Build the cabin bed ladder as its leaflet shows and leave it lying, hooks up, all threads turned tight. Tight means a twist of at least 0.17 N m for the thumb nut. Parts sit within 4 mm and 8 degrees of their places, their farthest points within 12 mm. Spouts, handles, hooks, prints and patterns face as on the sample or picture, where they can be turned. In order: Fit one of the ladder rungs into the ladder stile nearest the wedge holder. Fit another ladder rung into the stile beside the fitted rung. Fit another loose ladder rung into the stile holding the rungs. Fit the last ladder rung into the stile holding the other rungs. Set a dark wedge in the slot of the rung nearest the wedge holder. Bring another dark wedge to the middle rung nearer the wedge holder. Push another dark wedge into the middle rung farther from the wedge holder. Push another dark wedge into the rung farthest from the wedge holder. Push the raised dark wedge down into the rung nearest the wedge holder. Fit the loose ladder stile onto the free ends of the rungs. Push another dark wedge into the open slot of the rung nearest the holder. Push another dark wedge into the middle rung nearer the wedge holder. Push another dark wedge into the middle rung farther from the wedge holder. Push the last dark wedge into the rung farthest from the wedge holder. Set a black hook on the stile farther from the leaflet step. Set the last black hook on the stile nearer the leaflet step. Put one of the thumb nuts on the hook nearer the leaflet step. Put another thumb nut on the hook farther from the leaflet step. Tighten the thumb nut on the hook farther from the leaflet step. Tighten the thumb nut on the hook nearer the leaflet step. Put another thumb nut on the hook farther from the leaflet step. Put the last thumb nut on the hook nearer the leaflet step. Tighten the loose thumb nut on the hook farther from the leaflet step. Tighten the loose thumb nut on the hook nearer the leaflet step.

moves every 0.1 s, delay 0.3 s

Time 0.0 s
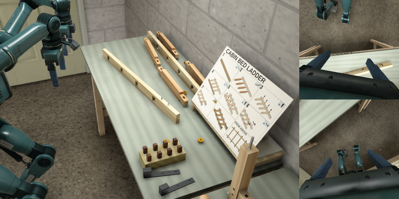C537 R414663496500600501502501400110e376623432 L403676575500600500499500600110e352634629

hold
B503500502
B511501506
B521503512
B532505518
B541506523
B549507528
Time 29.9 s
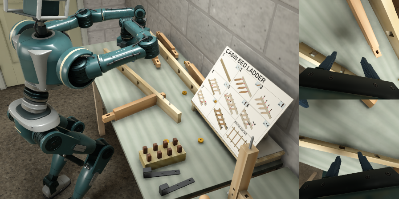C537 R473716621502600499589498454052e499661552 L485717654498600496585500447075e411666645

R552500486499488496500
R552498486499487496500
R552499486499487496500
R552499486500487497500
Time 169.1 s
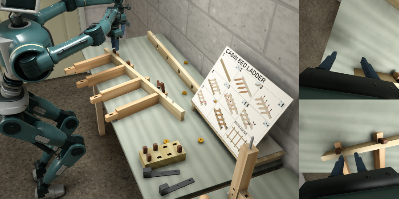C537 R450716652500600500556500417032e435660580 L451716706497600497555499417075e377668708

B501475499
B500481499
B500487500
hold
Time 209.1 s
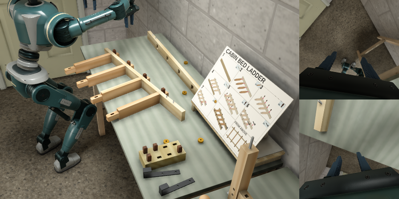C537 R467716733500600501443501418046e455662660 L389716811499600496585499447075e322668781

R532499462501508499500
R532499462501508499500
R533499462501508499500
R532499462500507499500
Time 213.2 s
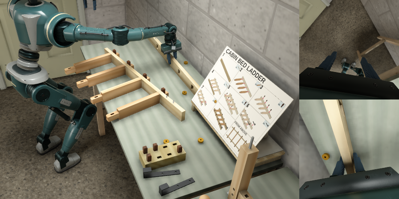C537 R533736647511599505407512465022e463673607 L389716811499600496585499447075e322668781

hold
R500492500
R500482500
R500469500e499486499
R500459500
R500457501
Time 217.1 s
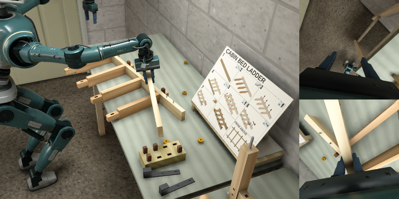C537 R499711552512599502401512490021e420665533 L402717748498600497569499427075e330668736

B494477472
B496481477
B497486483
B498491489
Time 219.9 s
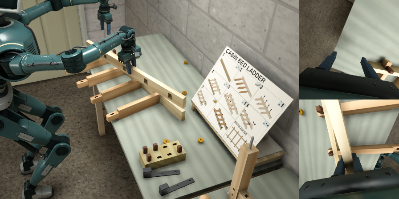C537 R477710583507600507429510430021e423661523 L429717711497600497555499417075e355668711

R493498534500482500500
R495498523500483500500
R497498514500483500500
R499498506500483500500
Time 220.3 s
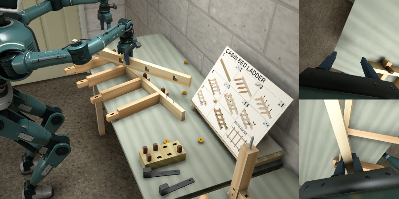C537 R472710605505600508450509414021e426661540 L429717711497600497555499417075e355668711

R499499502499483501500e499498506
R499499500499484501500
R499498500499483500500
R500498499499483500500
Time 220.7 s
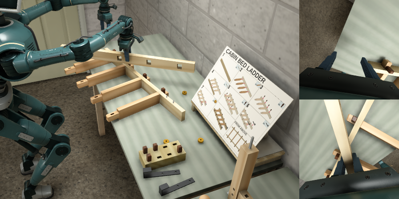C537 R471710612502600508477509403021e426662547 L429717711497600497555499417075e355668711

R500498500500483500500
R499498500500483500500
R499498499499483500500
R500498499499484500500
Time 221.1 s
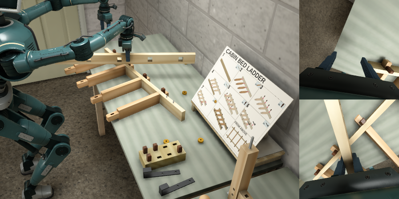C537 R471710612500600507504507400021e426662549 L429717711497600497555499417075e355668711

R500499500499483500500
R499499500499483500500
R499498500499483500500e498497502
R500498500500483500500
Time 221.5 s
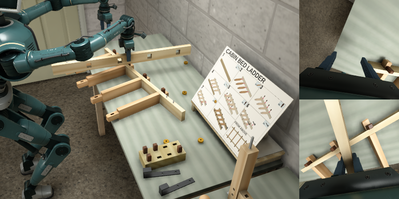C537 R471710612498600506531506405021e426663550 L429717711497600497555499417075e355668711

R500498500500483500500
R499499499499483500500
R500498499499483499500
R500498499499483499500
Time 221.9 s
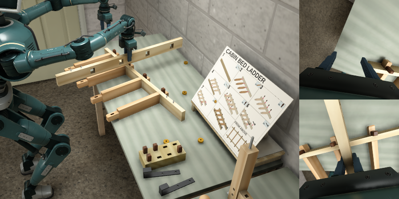C537 R470710612497600505557506418021e426663551 L428717711497600497555499417075e355668711

R500498497499483500500
R501498495499483500500
R503497494500483500500
R503497492500483500500e500498496
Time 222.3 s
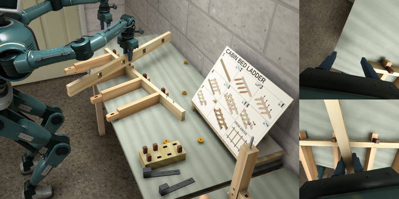C537 R470710612497600503578504437021e426663552 L429717711497600497555499417075e355668711

R503497490499483499500e500497494
R504496489499483499500e499498492
R504496488500483500500e500498492
R504497488500483500500e500498492
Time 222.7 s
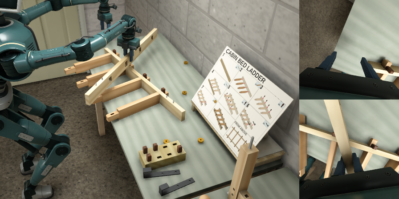C537 R471710609497600502592504462021e426663550 L429717711497600497555499417075e355668711

R504497488499483499500e500498493
R505497488499483499500e500498494
R505496488499483500500
R504497488500483500500
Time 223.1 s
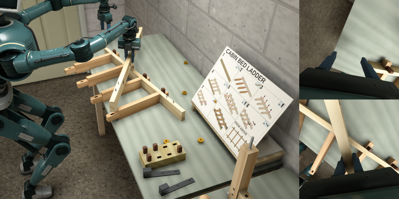C537 R473709604497600501599503490021e426663547 L429716710497600497555499417075e355668711

R504497489500483499500
R504497488500483499500
R504496488499483499500
R504497488500484499500
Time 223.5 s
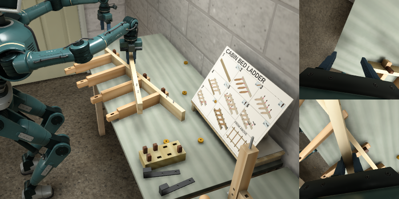C537 R475708598498600500598502518021e426662543 L429717711497600497555499417075e355668711

R504499490500484499500
R503503492500488500500
R502507495500493500500
R501505498500497499500
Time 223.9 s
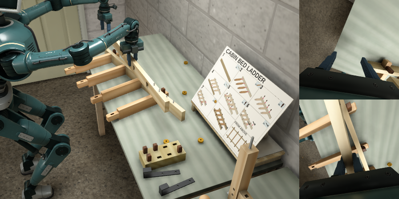C537 R477708593500600500589500545021e426663539 L429717711497600497555499417075e355668711

hold
hold
R500498499499500500500
hold
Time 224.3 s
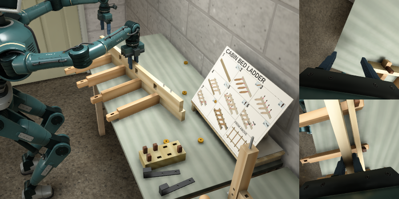C537 R478710591500600501583500556021e426665537 L429717711497600497555499417075e355668711

hold
R499498501500499500500
B500498500
B501493500
B502488500
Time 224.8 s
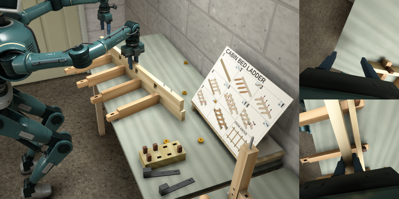C537 R478710590500600500582500557021e426664537 L429717711497600497555499417075e355668711

B503484500
B504480500
B504475500
B504472500
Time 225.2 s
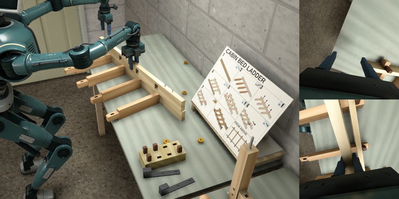C537 R480710588500600500582500557021e428664535 L430717708497600497555499417075e356668709

B505469501
R500498500 B506467501
B506465500
B506464500
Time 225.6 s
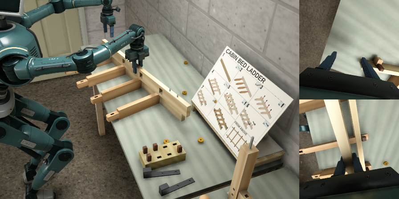C537 R485710579500600500582500557021e433664526 L435717699497600497555499417075e362668699

B506464500
B506464500
B506465500
B505467500
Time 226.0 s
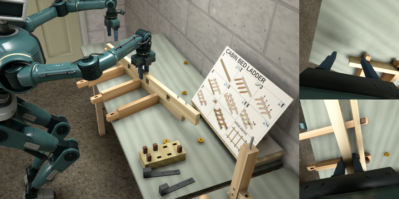C537 R493710566500600500582500557021e441664513 L443717686497600497555499417075e370668686

B505469500
B505471500
B504474500
B503478500
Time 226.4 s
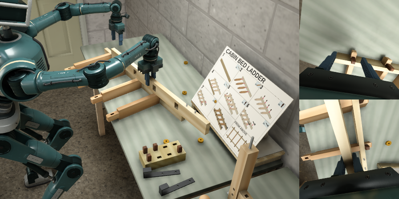C537 R501710552500600500582500557021e449664499 L451717672497600497555499417075e378668672

B503483501
B502487501
B502492500
B501496499
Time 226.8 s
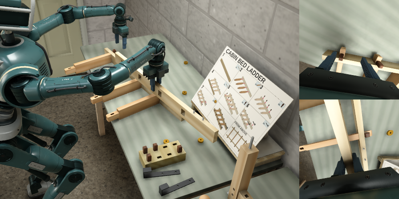C537 R507710542500600500582500557021e455665489 L457716661497600497555499417075e383668662

hold
hold
R488498502 L503499490500492500464
R476499505 L507500478500483500500
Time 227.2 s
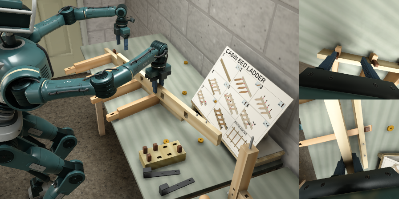C537 R509710538500600500582500558021e457664485 L459717658497600497556499417075e386668658

R464498507 L510499467501475499500
R454498509 L513499460501469499500
R450498510e497499483 L514499456500466499500
R450499510e497496487 L514499455500465500500e516496484
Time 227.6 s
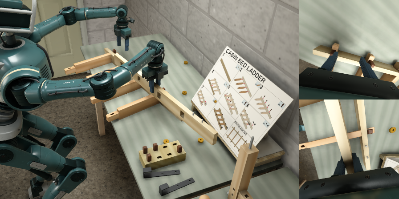C537 R504710540500600500582500557021e457665482 L461717654497600497566499425063e387668657

R449499510e498496491 L514499455501464500500e517494481
R449499510e498497495 L513499456501464500500e518497481
R449499510e499497499 L513499456501465500500e518497478
R449499511e500496503 L514500457501465500500e519497475
